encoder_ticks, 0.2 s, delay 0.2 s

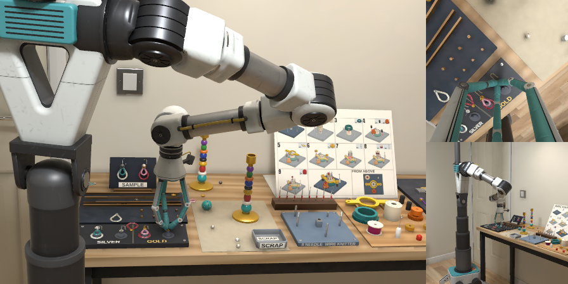R joints 55 56 -105 132 44 -74 -123, 329 -179 30, 0 0 -100, -87 -49 0, 0, tips 0 -5 199, 6 4 199, -6 4 200. Torso joints 522. Base. Camera -911 -409 720, 94 9 -33, 12 -99 7
2672,2680,856,3545,2550,1209,644,0,0,-5,199,6,4,199,-6,4,200,522,0,0,2048

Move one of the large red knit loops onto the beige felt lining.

2672,2680,856,3545,2550,1209,644,9,0,-12,199,10,6,199,-10,6,199,522,0,0,2048
